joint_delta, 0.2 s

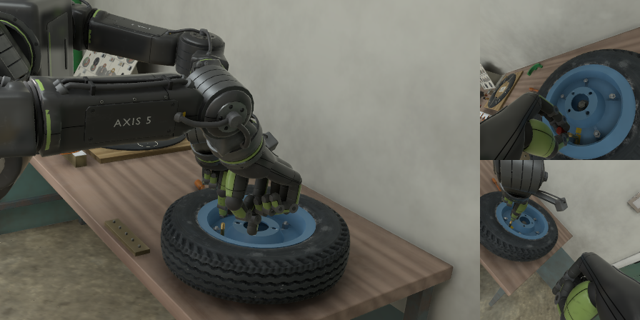R joints 122 85 -121 112 106 -55 -23, 421 -336 244, 1 0 -100, 70 71 0, 0, tips 21 44 81, 18 48 125, 6 44 75, -10 40 66, -22 39 60. L joints 83 -10 -100 81 73 -116 161, 405 -55 140, 0 1 -100, -33 -94 -1, 2, tips 14 -37 124, 24 -51 125, 7 -57 125, -10 -43 56, -22 -42 51. Torso joints 467. Base. Camera 325 -1059 607, 9 93 -34, 99 -7 7

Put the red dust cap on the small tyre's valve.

R500500500500500501500500t500500500i500500500m500500500r500500500l500500500 L501498485495504514502498t498486495i499500500m498514492r500500500l500500500 B500500500
